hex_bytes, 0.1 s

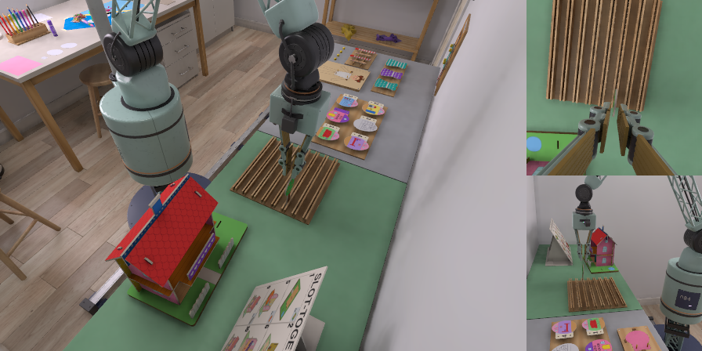R 89 613 597, -1 100 -1, 88 0 -47, 13. Base. Camera 790, 1 73 68, 100 -2 0

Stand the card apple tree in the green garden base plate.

8097FE809800800800EDE800800800
